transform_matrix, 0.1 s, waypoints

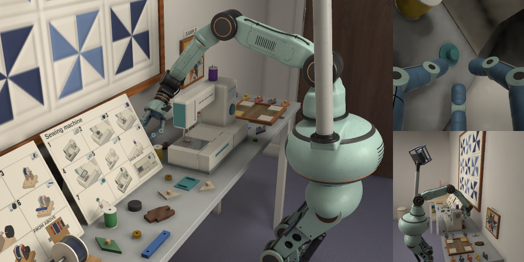R 597 180 67, 7 73 -68, 90 25 37, 27, tips 0 -22 147, 19 11 146, -19 11 147. Base. Camera -349 1621 817, 41 -82 -39, -89 -45 0
matrix: -0.439 0.896 0.073 0.597 0.635 0.252 0.731 0.180 0.636 0.367 -0.679 0.067; gripper: 0.027; thumb: 0.000 -0.022 0.147; index: 0.019 0.011 0.146; middle: -0.019 0.011 0.147
base: 0.000 0.000 0.000

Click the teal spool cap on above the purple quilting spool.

matrix: -0.438 0.896 0.076 0.599 0.637 0.249 0.730 0.193 0.635 0.368 -0.679 0.056; index: 0.019 0.011 0.147
base: 0.000 0.001 0.000
